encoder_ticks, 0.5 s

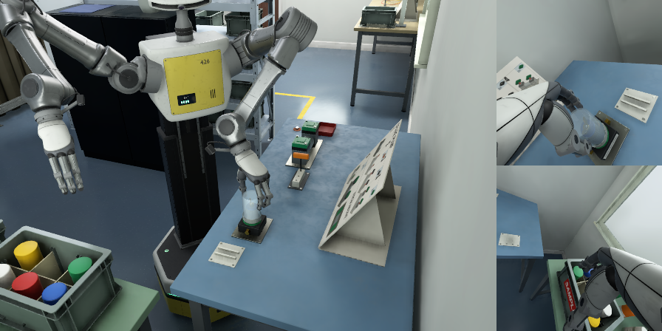R joints 12 136 -31 135 81 -20 52, 478 -475 289, 0 0 -100, 100 0 0, 104, tips 9 -10 133, 25 112 135, 7 113 135, -11 113 131. L joints 114 26 -124 117 60 -61 144, 597 -12 119, -1 -2 -100, -95 -30 1, 62, tips 12 -11 134, 25 -89 135, 6 -90 135, -11 -43 71. Torso joints 754. Base. Camera 1468 -425 841, -77 36 -53, 44 90 -4
2186,3596,1693,3582,2974,1823,2642,104,9,-10,133,25,112,135,7,113,135,-11,113,131,3346,2342,639,3379,2726,1355,3682,62,12,-11,134,25,-89,135,6,-90,135,-11,-43,71,754,0,0,2048

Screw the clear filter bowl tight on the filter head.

2188,3595,1690,3585,2965,1823,2649,104,9,-10,133,25,112,135,7,113,135,-11,113,131,3339,2220,730,3188,3149,1140,3920,59,13,-15,134,25,-90,135,6,-90,135,-11,-44,71,755,0,0,2048
